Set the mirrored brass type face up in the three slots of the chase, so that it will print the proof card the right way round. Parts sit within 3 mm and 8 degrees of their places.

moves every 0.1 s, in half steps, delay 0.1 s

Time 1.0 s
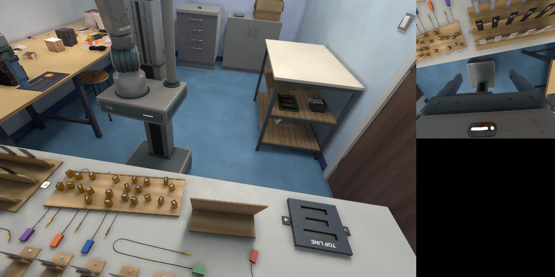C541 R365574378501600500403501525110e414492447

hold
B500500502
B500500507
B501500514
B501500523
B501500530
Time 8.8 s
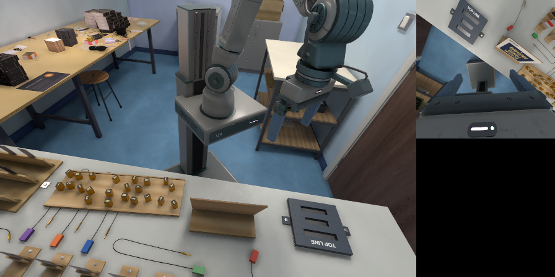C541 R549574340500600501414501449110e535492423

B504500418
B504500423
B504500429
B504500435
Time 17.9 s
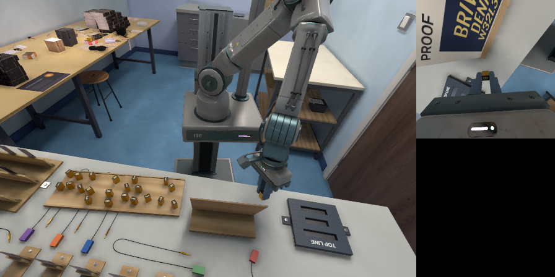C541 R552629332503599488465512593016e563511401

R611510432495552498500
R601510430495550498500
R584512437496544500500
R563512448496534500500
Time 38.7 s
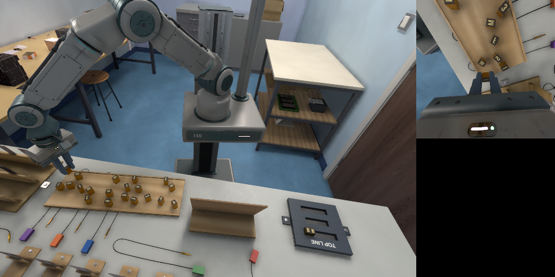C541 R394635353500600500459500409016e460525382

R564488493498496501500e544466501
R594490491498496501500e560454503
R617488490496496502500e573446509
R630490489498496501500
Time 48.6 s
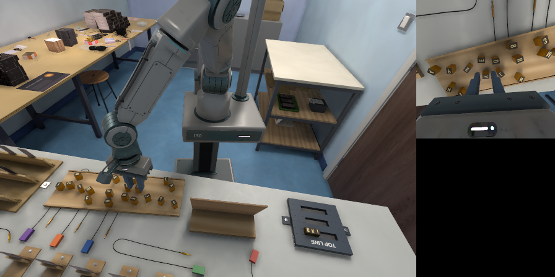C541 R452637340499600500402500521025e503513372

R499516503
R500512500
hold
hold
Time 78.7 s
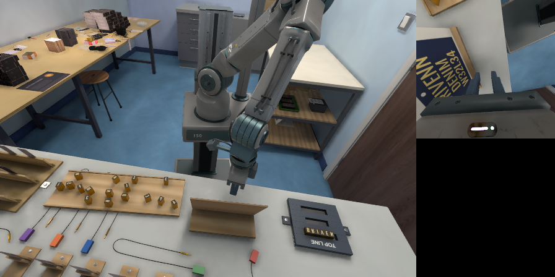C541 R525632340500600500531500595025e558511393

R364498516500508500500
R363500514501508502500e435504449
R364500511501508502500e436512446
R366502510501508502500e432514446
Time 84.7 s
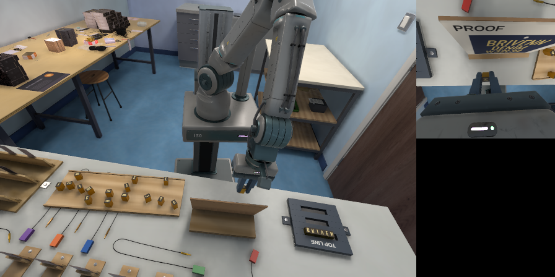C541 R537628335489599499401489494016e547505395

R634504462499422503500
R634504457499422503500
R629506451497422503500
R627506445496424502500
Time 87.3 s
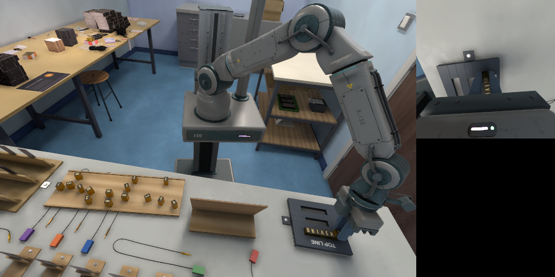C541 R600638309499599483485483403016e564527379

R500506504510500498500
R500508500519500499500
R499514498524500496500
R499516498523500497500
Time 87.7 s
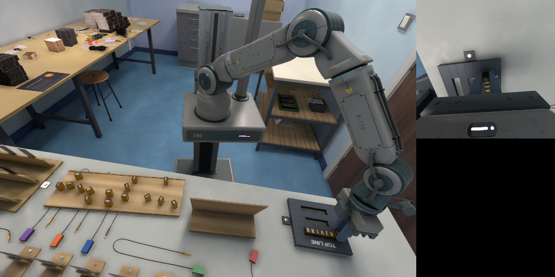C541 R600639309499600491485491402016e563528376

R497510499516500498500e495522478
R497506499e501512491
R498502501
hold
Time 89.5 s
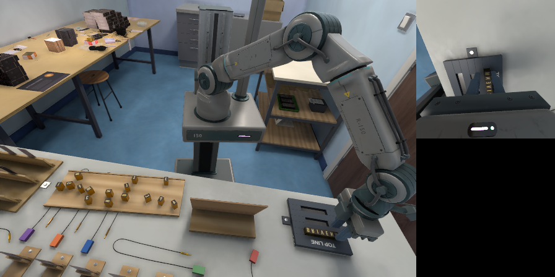C541 R598636311501600500482500402025e560528374

R403486573500532500500
R390488574500534500500
R379490570502536499500
R377490564503536501500
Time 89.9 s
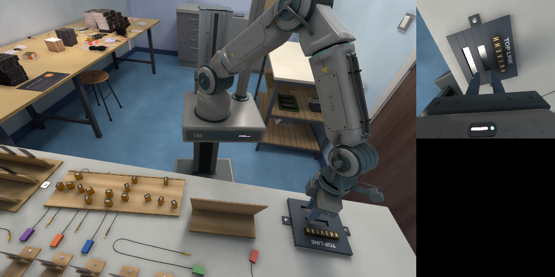C541 R580634324501600499462500407025e552515383

R373492555501538502500e452456535
R370494546501538502500e452462531
R366494536500536500500e446470522
R363496529502536499500
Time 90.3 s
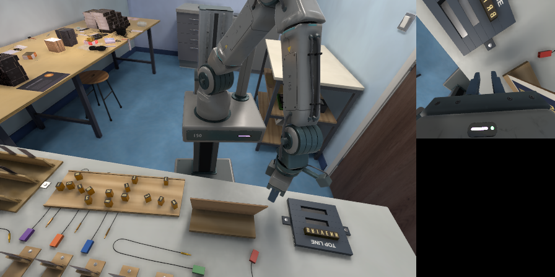C541 R555632336501600499440500420025e541505390

R362496523501536502500
R361498515501536502500
R360498508501536502500
R360500502503536501500
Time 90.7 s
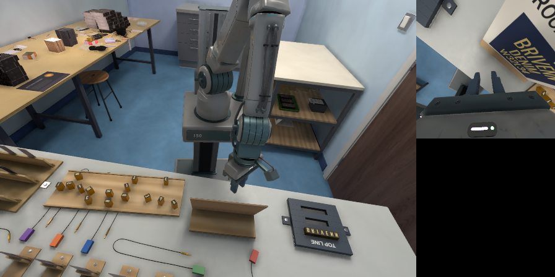C541 R527631341501600499422500438025e529501392

R358500498501538502500
R361500493500536500500
R360500491500536500500e453514470
R361502489501536502500
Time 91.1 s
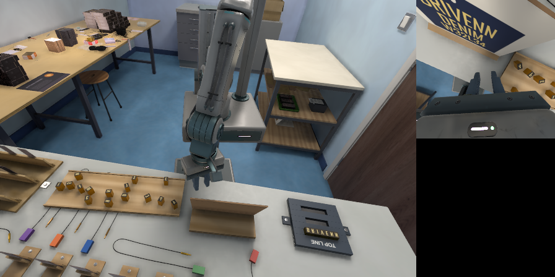C541 R499631341500600500408500460025e518501388

R362506486501538502500
R363506483501538502500
R363506483500536500500
R372508484500534500500
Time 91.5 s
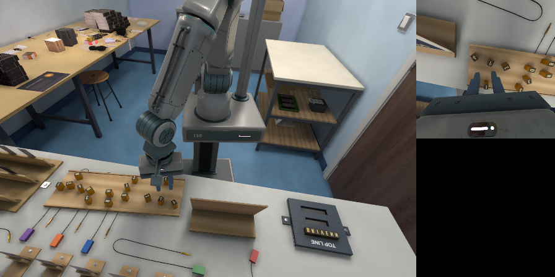C541 R475632338500600500402500482025e508506380

R391508487500528500500
R414510490499522503500
R443508493499516503500
R466508497500510500500
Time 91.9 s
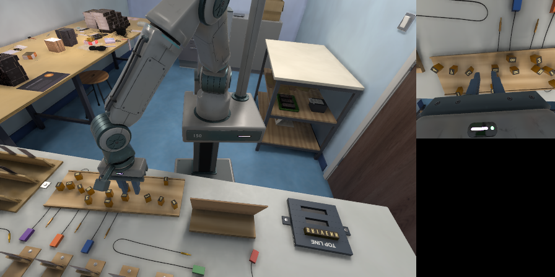C541 R449634335500600500400500505025e497513373

R484504498500504500500
hold
hold
hold
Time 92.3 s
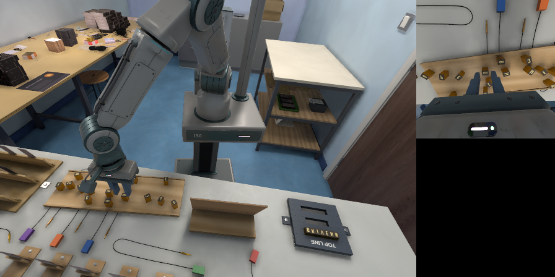C541 R444635334500600500400500510025e494515372

hold
R500508500
R502516499500498500500
R502522499
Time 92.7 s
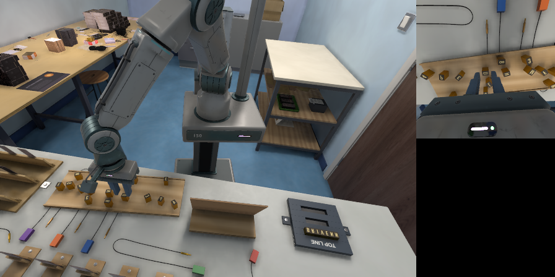C541 R445636334500600500400500510025e494515372

R500522500500498500500e499512487
R500518500
R500512500
hold
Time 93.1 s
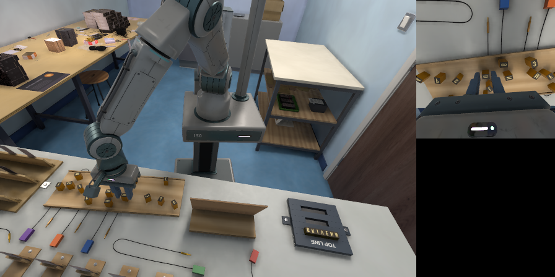C541 R445640334500600500400500508025e494517369

hold
hold
R500500500500500500475
hold
hold
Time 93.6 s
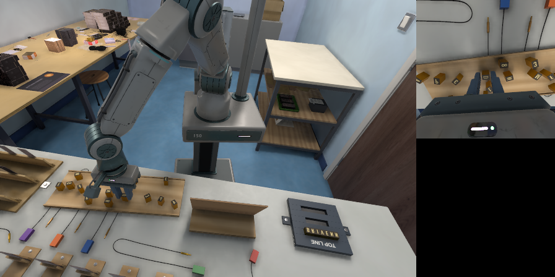C541 R445640334500600500400500508016e493517369

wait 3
R500490500
R500478500
R500462500
R503454501
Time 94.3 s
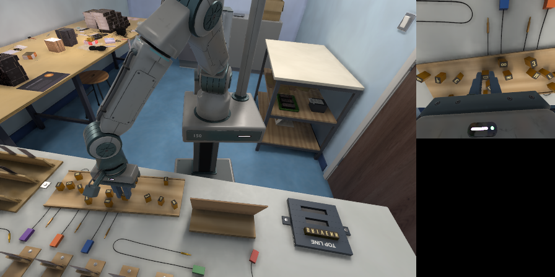C541 R445638334500600500400500508016e494516370

R514464503500504500500
R531478507499510498500
R561488511501522497500
R591488516500532496500
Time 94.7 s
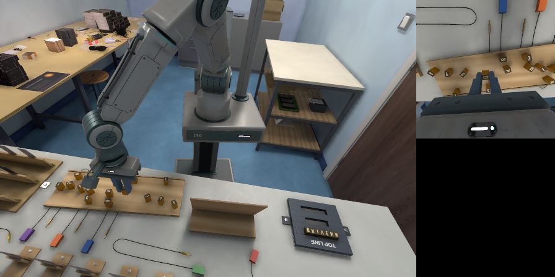C541 R447631335500600500401500511016e497512374

R618488518498538496500
R629490518498540496500
R632492515498542496500e574472538
R634494509498544494500e572478537
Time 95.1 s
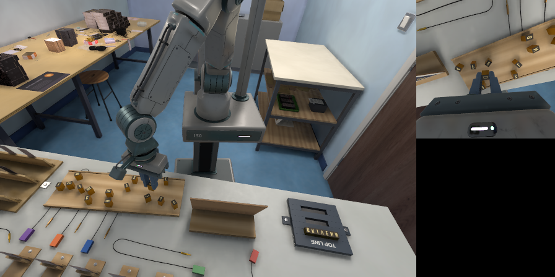C541 R469629338502600499406502535016e509506381

R632494506498544494500e568480539
R633494503498544494500e564484539
R633496497498544494500e563490537
R634498494496544495500
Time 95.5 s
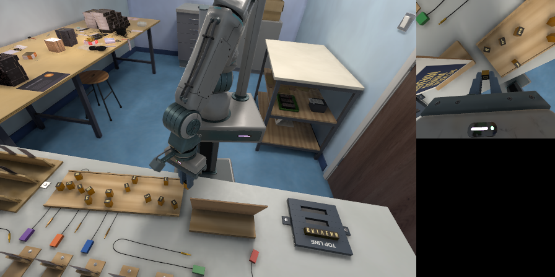C541 R495628340504600496422506562016e524502388

R632500490496544495500
R633500486497542497500
R633502481497542497500
R632502478495544498500
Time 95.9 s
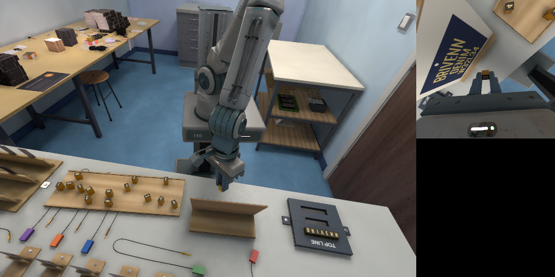C541 R518628339505600493441509580016e537501395

R630502474494544496500
R628502470494544496500e592534523
R629506466495544498500
R629506466495544498500
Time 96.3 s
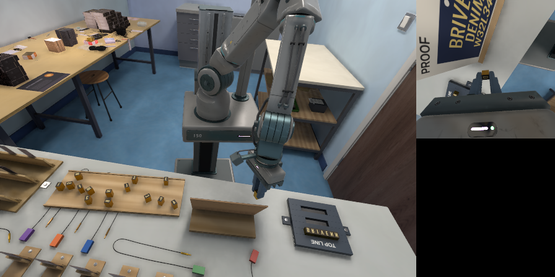C541 R548628333504599488471512595016e554506399

R623508462495542498500
R614510461495540498500
R596512465496534500500
R577510472497528499500
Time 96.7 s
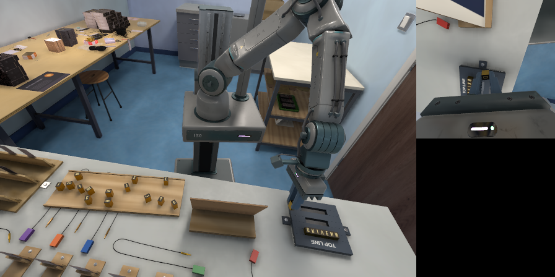C541 R570630327501599485496515599016e572518403

R550508479497520499500
R531508487497512499500
hold
R504502498
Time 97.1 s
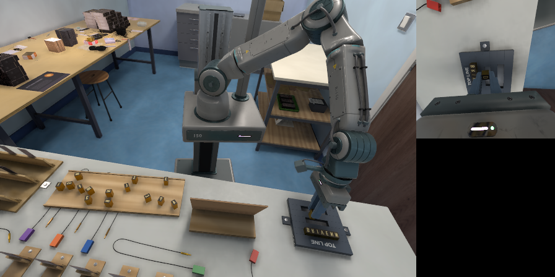C541 R584632321497599483515517597016e581526404

hold
hold
hold
R497512499
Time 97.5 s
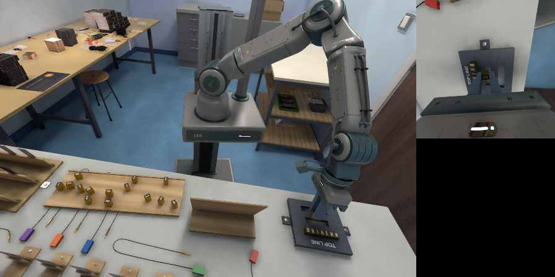C541 R585633321498598483515517597016e581526404

R497524499
R498528501
R499520503
R498512505
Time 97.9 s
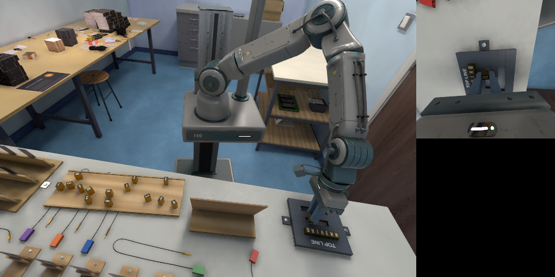C541 R585637321498599483515517597016e582528402

R498506505503500501500
R497504503511500500500
R496508502520500496500
R494514500524500496500
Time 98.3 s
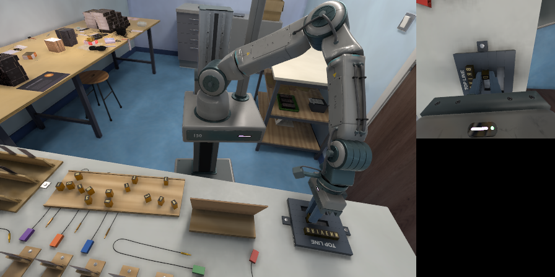C541 R584638321498599487515513598016e582529401

R495514498523500497500
R496512500514500498500
R496508500508500499500
hold
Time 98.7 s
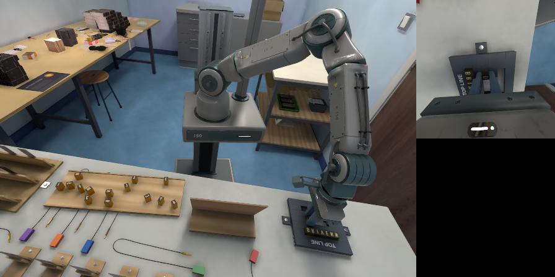C541 R584640321500600500515500599016e580532393

hold
R498502501500500500510
R500500500500500500509
hold
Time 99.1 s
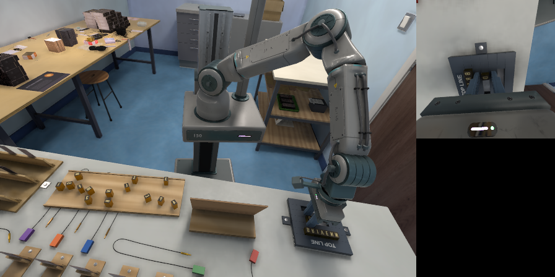C541 R584641321500600501515499599026e580532392

hold
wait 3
R500484500
R496472502
R489470509
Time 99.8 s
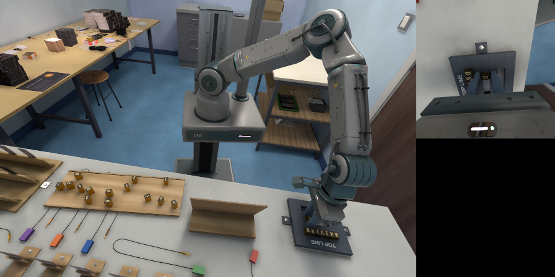C541 R584640321500600501515499599025e580532393

R475480517e494480518
R450484532500498500500
R424484547500496500500
R399486553500494500500
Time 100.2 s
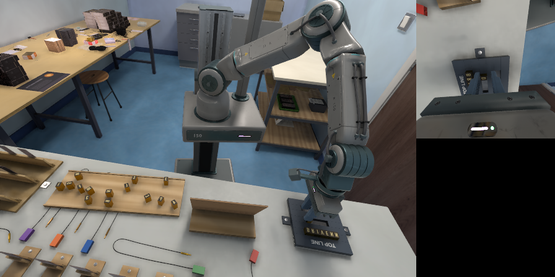C541 R579635324500600500515500599025e578527396

R385486552501494502500
R378490546501494502500
R377490543501494502500
R376494536500494500500
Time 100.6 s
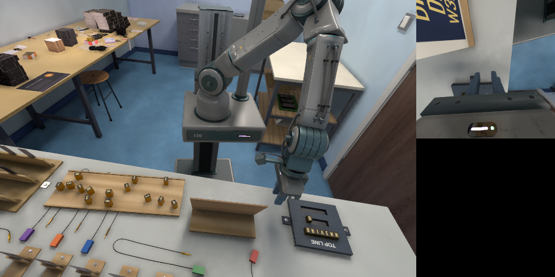C541 R557632334500600500511500599025e567515399

R374494531500494500500e440470486
R372496525501494502500
R370498521501494502500
R371500519501494502500
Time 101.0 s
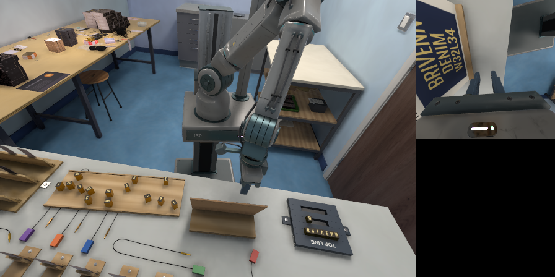C541 R532631341500600500506500600025e554508396

R370500520500494500500
R371502519500494500500
R371504519501494502500
R374506520501494502500
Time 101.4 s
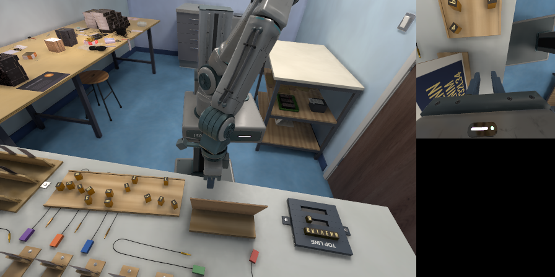C541 R506631345501600500502500600025e540505390

R381508521e439506463
R398510521500496500500e447510466
R421512518e455510471
R447510513501496502500
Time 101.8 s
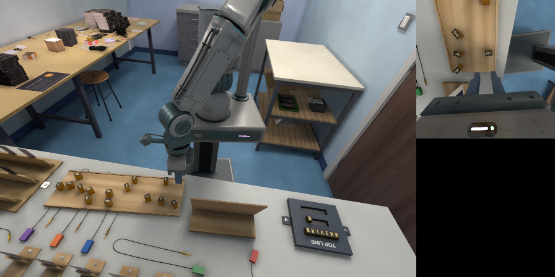C541 R483633349500600500499500600025e527506382

R467508509
R486506504
hold
hold
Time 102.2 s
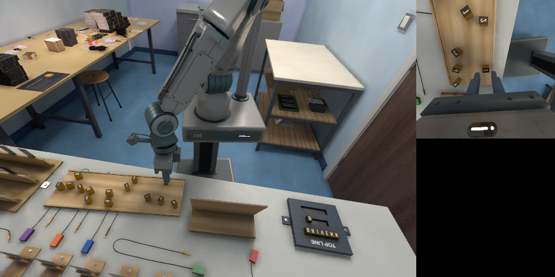C541 R475635351500600500497500600025e522507379

hold
hold
R499508503
R500518504
R499524503
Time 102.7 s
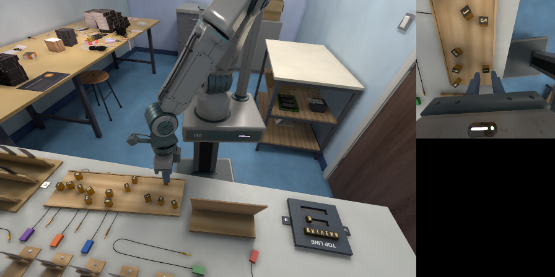C541 R475635351500600500497500600025e522507379

R498522501
R500516500
R500512500
hold
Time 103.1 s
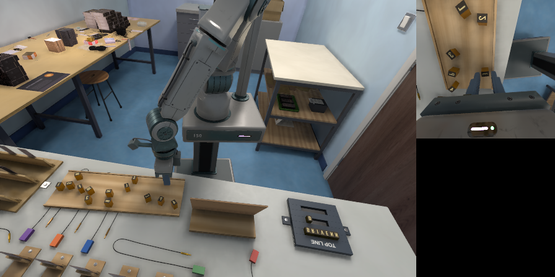C541 R475639351500600501497499600025e520509376

hold
hold
R500500500499500498475
hold
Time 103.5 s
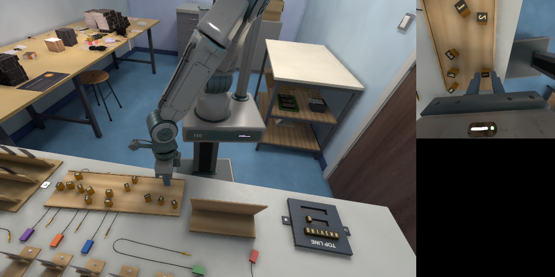C541 R475640351500600500497500600025e520510375

hold
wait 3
R500490500
R500476500
R500462500
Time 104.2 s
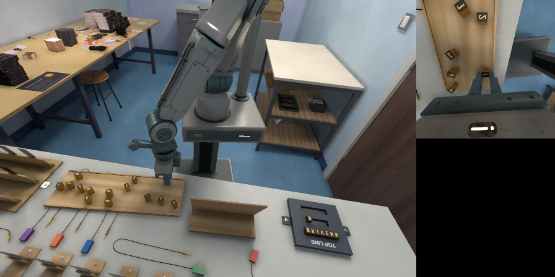C541 R475640351500600500497500600016e519509376

R503456501
R514464496
R531476491498502501500
R562486483496504502500
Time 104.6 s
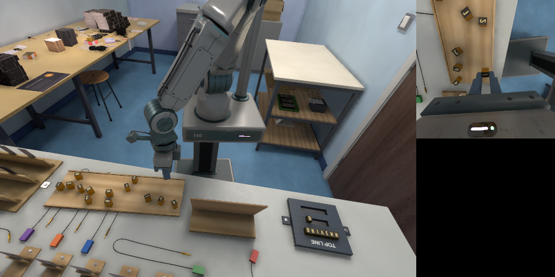C541 R476632351501600500497500600016e522506382

R590486478496506502500
R617488473496504500500
R628490470496504500500
R634492473495506498500e569498541
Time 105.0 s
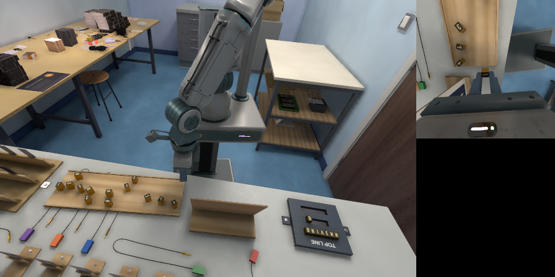C541 R492629347500600497500503600016e531503388

R634492473493506499500
R634496473493506499500
R633498471494506500500
R633500471496506500500
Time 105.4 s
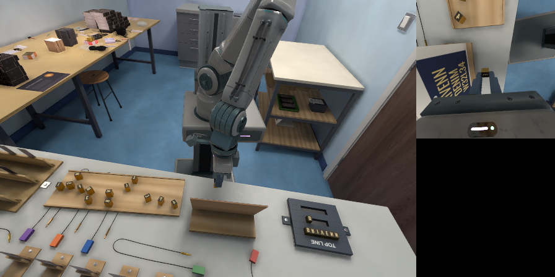C541 R519628341500600494504506600016e545503397

R633500471496506500500
R630502470493506499500
R631502467493506499500e573538524
R630504463493506499500
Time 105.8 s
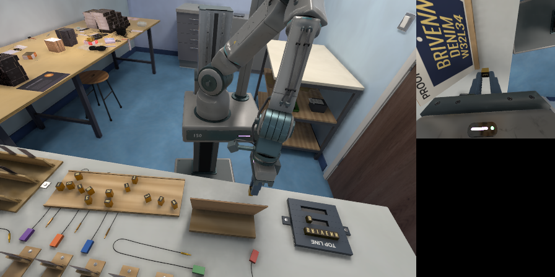C541 R545628335499600490508510599016e559508402

R629506461494506500500
R624510459496504500500
R617512458496504500500
R599512461496504500500
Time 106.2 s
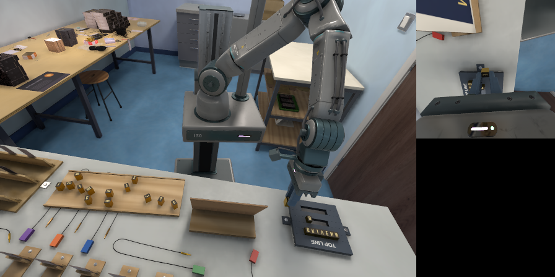C541 R568629329498599487512514598016e574518405

R578512468496504500500
R551510477
R531510485497502499500
R512506493
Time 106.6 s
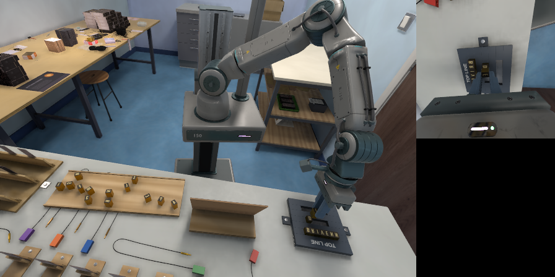C541 R588632321497599484515516598016e582527404

hold
hold
hold
hold
R500512500
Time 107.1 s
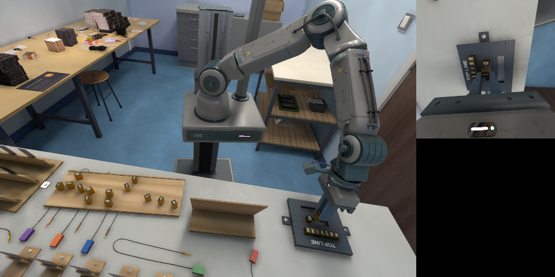C541 R589633320497599484515517597016e583528404

R500522500
R500526500
R498520501
R498512505
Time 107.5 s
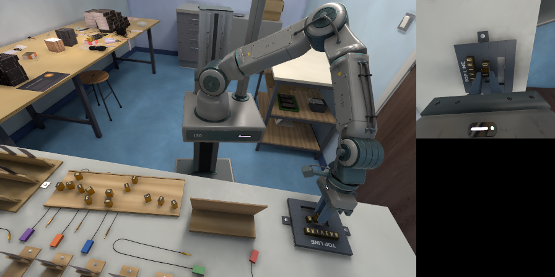C541 R589636320497599483515517597016e584530403

R499508507
R498506505510500498500
R496508502519500499500e496514469
R494514500525500498500e495522457
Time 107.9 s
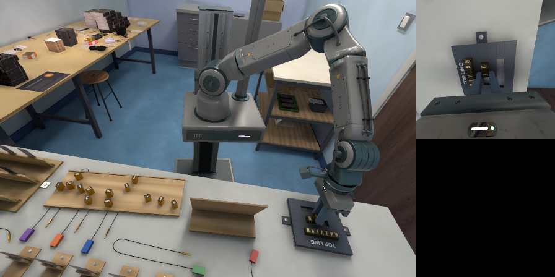C541 R589638321498599484515516598016e584531402

R496514500523500497500e493520457
R496512500516500496500e493514468
R496508502508500499500e498508484
hold
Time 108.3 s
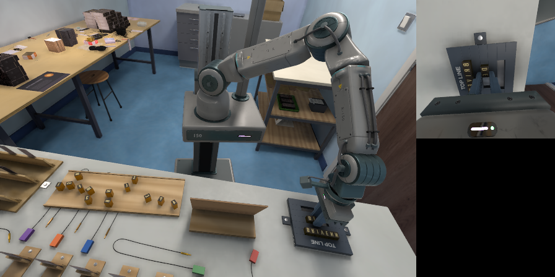C541 R589640320500600498515502599016e582534394

hold
hold
R498502501503500501510
R498500501502500499509
